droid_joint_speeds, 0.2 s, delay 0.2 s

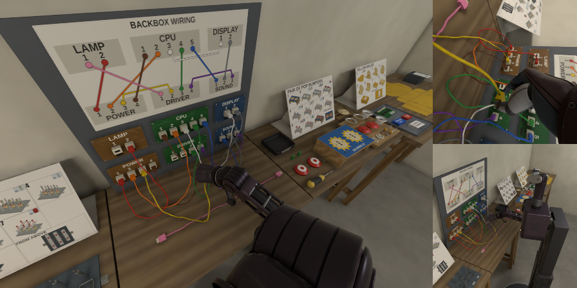R joints -20 31 16 125 28 -50 -50, 417 -339 1032, 50 -52 -69, 74 67 2, 8, tips 15 25 104, 13 52 105, 6 38 52, -9 36 47, -18 35 43. Torso joints 851. Base. Head -47 43. Camera 106 -64 1578, 49 -54 -68, -74 -68 0

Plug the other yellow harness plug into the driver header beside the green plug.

[0.23, 0.41, -0.26, -0.55, 0.71, 0.39, -0.47, 1.00, 0.000, 0.000, 0.000, 0.000, 0.000, 0.000, 0.000, 0.000, 0.000, 0.000, 0.000, 0.000, 0.000, 0.000, 0.000, 0.000, 0.000, 0.000, 0.00, 0.00, 0.00]
